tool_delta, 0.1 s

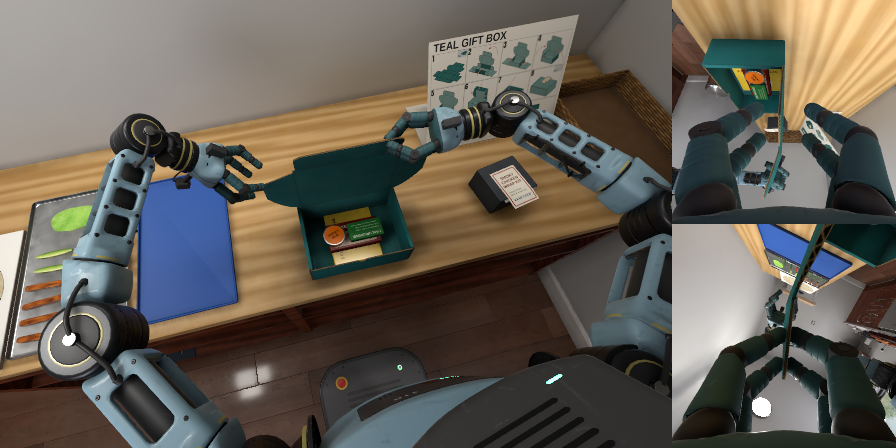R 101 516 417, -97 19 -13, 20 41 -89, 0, tips 19 -3 130, 19 10 131, -19 7 130, -19 -7 131. L -189 579 374, 63 76 14, -22 1 97, 39, tips 19 28 131, 19 -28 131, -19 -28 131, -19 28 131. Base. Camera 1681, -2 91 42, 100 2 0

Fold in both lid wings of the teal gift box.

R504511501505500476501t500512493i500477488m500481489r500524486 L500501501500500500501t500500501i500500500m500500500r500500500 B500500500
